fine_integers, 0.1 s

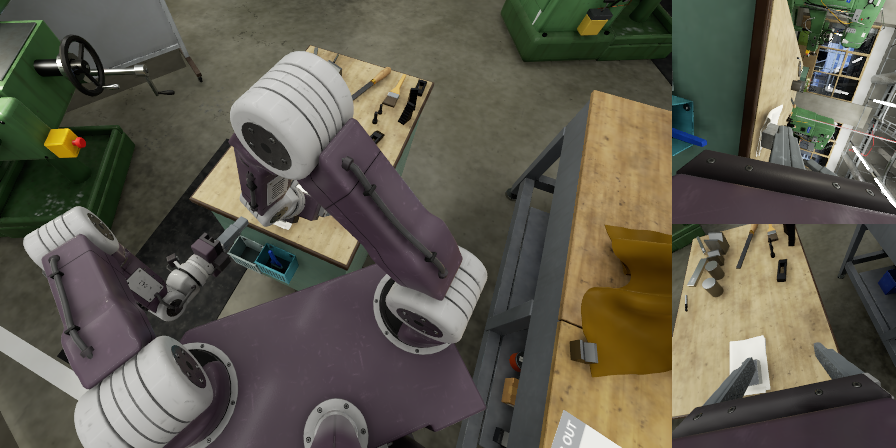R 403 -102 937, 40 -37 -84, -69 -73 0, 99. L 447 82 860, 64 -75 -19, 12 -15 98, 0. Camera 1 -20 1618, 42 -16 -89, -34 -94 0
40278,-10214,93669,26273,-10450,7768,9940,44726,8198,86012,16807,6180,5104,0

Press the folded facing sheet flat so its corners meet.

40277,-10206,93674,26282,-10452,7762,9940,46443,4179,85496,16756,6157,5115,0
